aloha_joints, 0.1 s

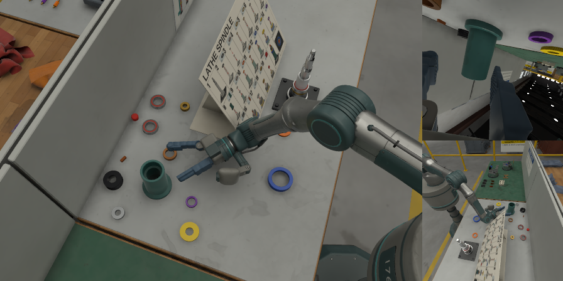R joints 44 90 64 99 74 -153, 682 -294 89, 84 51 -18, -52 86 1, 90. Torso joints 344. Base. Camera 589 121 1116, 1 -46 -89, -100 -2 1
[0.760, 1.564, 1.119, 1.732, 1.297, -2.672, 1.00, 0.344, 0.000, 0.000, 0.000]

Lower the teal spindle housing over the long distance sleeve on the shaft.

[0.757, 1.566, 1.114, 1.734, 1.294, -2.670, 1.00, 0.344, 0.000, 0.000, 0.000]
